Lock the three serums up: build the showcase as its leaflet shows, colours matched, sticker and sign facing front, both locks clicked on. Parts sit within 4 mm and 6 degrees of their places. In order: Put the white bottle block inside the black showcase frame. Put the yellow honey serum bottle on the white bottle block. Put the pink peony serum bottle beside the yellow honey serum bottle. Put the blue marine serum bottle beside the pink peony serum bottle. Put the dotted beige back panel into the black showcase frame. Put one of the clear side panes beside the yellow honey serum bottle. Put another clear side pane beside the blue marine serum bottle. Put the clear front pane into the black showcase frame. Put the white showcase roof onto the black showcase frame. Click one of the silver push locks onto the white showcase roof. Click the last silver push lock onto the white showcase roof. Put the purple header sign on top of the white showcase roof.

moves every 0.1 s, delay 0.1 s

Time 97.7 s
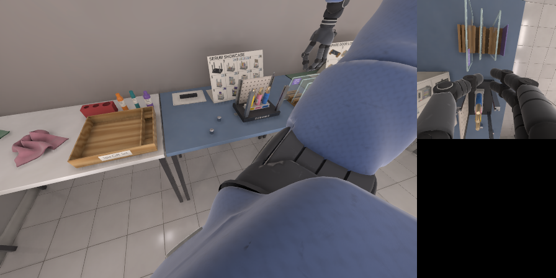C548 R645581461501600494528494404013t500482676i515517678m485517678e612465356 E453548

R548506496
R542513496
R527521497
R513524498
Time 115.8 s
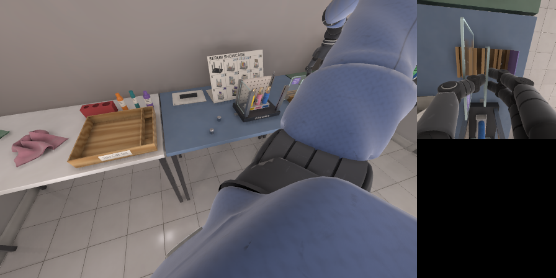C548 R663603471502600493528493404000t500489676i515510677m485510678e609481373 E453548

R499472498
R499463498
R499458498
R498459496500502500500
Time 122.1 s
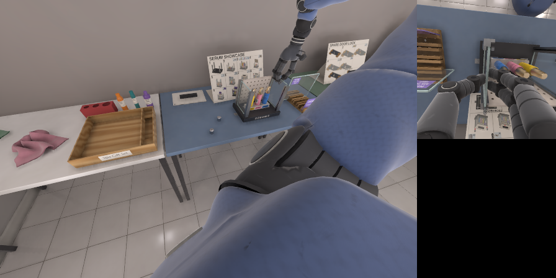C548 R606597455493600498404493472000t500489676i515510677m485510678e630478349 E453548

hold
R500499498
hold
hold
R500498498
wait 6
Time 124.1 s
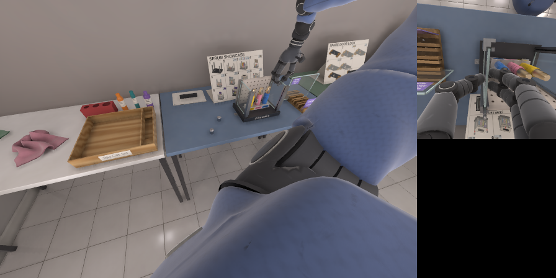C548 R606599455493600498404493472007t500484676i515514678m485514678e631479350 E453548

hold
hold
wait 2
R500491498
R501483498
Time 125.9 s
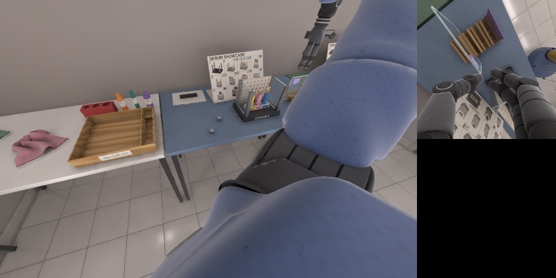C548 R641581471498600493472492404013t500481676i515517678m485517678e603468367 E453548

R539505516501469499500
R535512514502471499500
R523520509502481500500
R512525503501491500500
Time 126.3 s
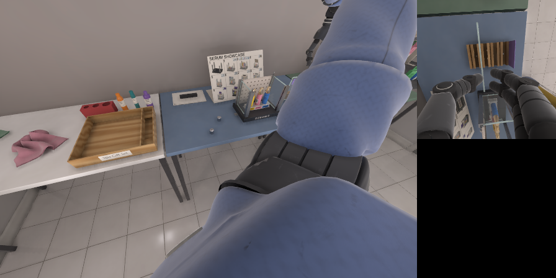C549 R658584479501600493519492402013t500481676i515517678m485517678e598476376 E453548

R504522499501497499500
R500514498
R498505498
R499500498501500500500
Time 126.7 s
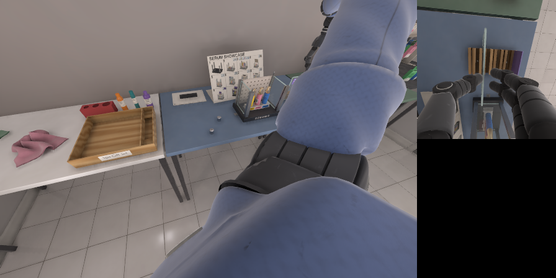C549 R661593480502600493527493404013t500481676i515517678m485517678e600481378 E453548

hold
hold
hold
hold
hold
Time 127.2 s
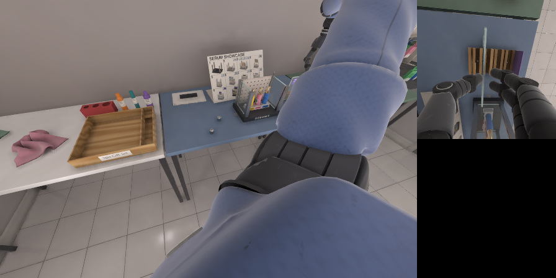C548 R661594481502600494527493404013t500481676i515517678m485517678e601481378 E453548

R499502500
R499508501
R499513501
R500515500
R500514499
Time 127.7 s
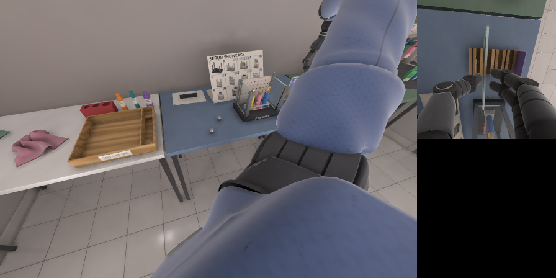C548 R661597482502600494527493404013t500481676i515517678m485517678e601483380 E453548

R500511498t500503500i500497500m500496500
R499506498t500504500i500496500m500495500
R499502498i500496500m500495500
Rt500504500i500496500m500495500
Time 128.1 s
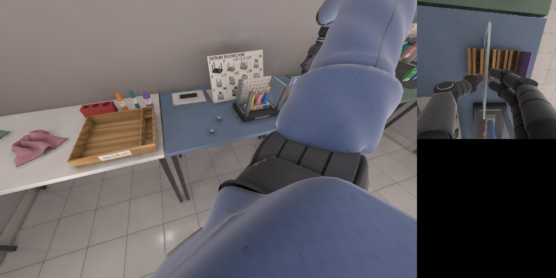C548 R661603482502600494527493404009t500483676i515515678m485514678e603486380 E453548

Rt500504500i500496500m500495500
Rt500504500i500496500m500495500
Rt500499500i500496500m500500499
Rt500503498i500498499m500496498
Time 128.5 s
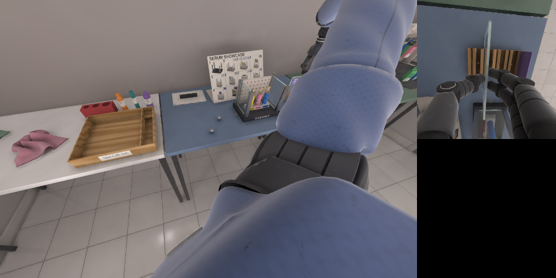C548 R661603482502600494527494404001t500487677i515511678m485510679e603486380 E453548

Rt500512495i500492497m500490496
Rt500520491i500487494m500484494
Rt500522490i500485493m500483493
Rm500483492
Rt500520490i500485493
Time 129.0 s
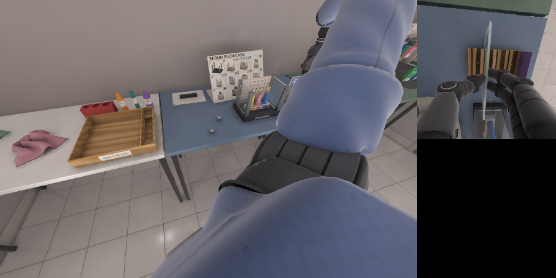C548 R661603482502600494527493404000t500488676i515509678m485509678e603486380 E453548

hold
R500497498
R500490498
R499481498
R499470498
R499461498
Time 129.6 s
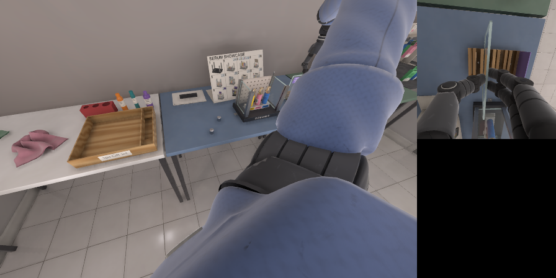C549 R661600482502600494527494404000t500489676i515509678m485509678e602484380 E453548

R499455498
R498453498
R494451495
R489447491
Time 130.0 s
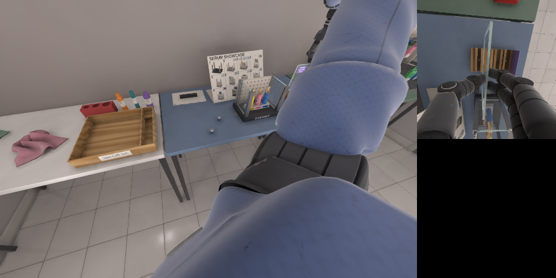C548 R660582481502600494527494404000t500489676i515509678m485509678e598477377 E453548

R481448485
R474453480
R467461476
R461469473
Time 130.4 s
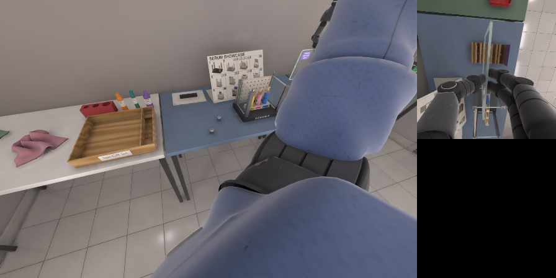C548 R653561476502600494527494404000t500489676i515509678m485509678e591462369 E453548

R458477470
R456482469
R455485468e494478474
R455486468e497481474
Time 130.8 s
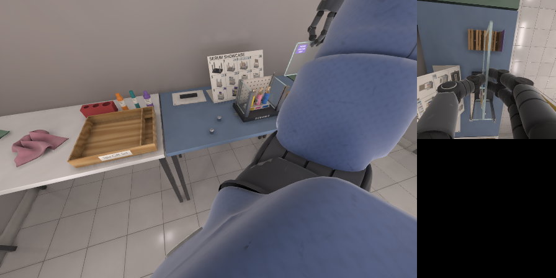C548 R635551464502600495527494404000t500489676i515509678m485509678e584446355 E453548

R455487469e507487475
R455487469e521495476
R455487468e528500478
R455487467e527503481
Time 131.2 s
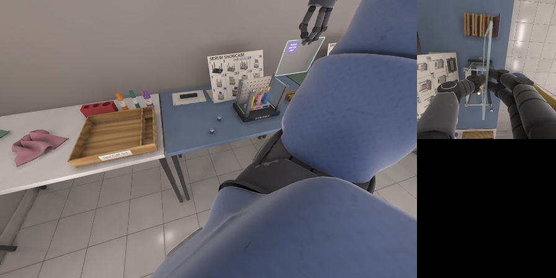C548 R616545451503600495527495404000t500489676i515509678m485509678e588437339 E453548

R454487468e524504484
R454490469e523507488
R457501471e530516495
R464513475e530519501
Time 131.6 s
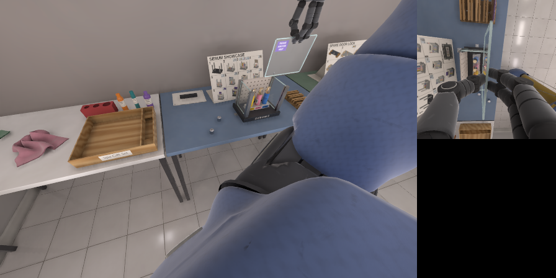C548 R596541438502600495527495404000t500489676i515509678m485509678e600438327 E453548

R478523484
R490528492
R496523497
R498513498
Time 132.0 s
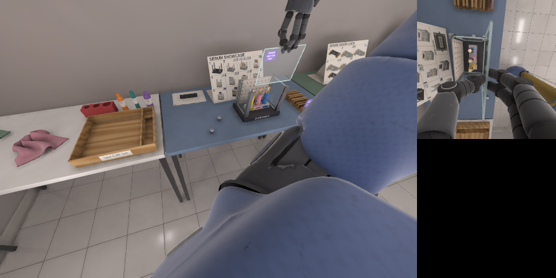C548 R586550431502600494527494404000t500489676i515509678m485509678e611444327 E453548

R499504498
hold
hold
R500498498
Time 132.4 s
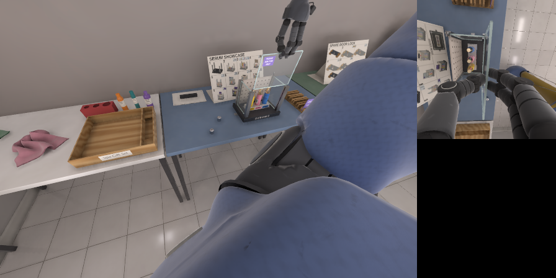C548 R585554431502600494527493404000t500489676i515509678m485509678e613446328 E453548

hold
Ri500484492
hold
hold
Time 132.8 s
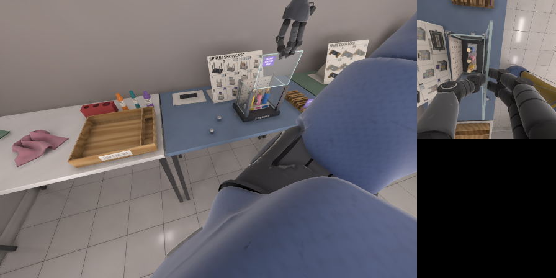C548 R586554431502600494527493404000t500489676i515509677m485509678e613446328 E453548

R499498498500499500500
R498499497499498500500
R498500497
R498502498
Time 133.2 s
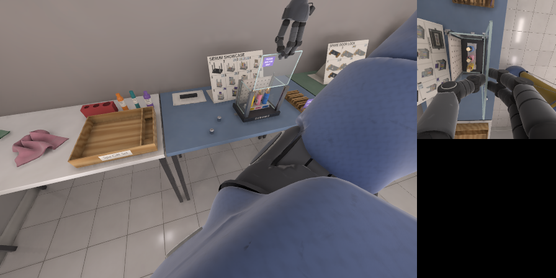C548 R585554430502600493529493405000t500489676i515509677m485509678e612446328 E453548

R499503498
R500503498
R500503498
R500503498
